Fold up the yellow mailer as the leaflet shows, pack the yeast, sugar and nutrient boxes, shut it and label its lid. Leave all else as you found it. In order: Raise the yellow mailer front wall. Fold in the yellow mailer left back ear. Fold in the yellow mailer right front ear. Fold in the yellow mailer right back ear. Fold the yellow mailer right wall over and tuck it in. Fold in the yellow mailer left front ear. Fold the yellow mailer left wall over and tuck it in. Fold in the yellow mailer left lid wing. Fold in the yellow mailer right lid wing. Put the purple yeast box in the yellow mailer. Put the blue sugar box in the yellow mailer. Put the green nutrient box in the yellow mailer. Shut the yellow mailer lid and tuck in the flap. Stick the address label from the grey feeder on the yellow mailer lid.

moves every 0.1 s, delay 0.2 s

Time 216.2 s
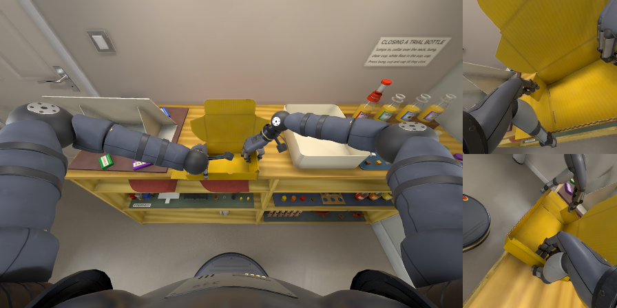C552 R524645353513599501401513496022t515529623i521566625m504567625r488564622l472565609e593565305 L471639344497599511519511402096t514515620i521396623m504392623r488394621l473399604e406555308 E500552

Lt501485503i500508503r500506500l500503502
Lt502484504i500510503m500509503r500509500l500506503
L500501501t502488503m500505501r500506500
Lt502491502
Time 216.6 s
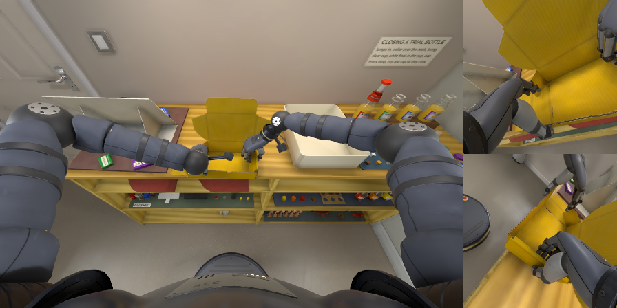C552 R524645353513599501401513497022t515529623i521566625m504566625r488564622l472565609e593565305 L471639344497599511519511402080t513498625i521407627m504400625r488398621l472399604e406555308 E500552

L500502501t502514498i500488497m500495499r500496500l499495498
Lt502519496l499494497
Lt502521496
Lt500507499
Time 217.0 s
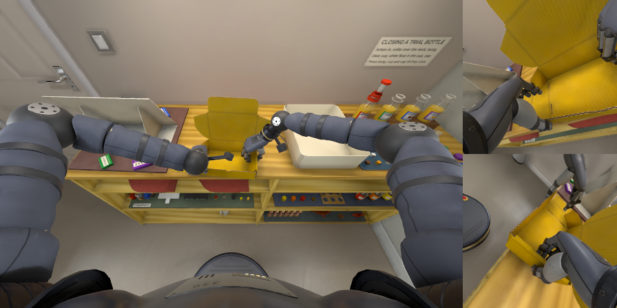C552 R524645353513599501401513497022t516529623i520566625m504566625r488564622l472565609e593565305 L471639345497599511519511402080t514499626i521405627m504402626r488400621l472403606e406555308 E500552

Lt500499501
hold
hold
hold
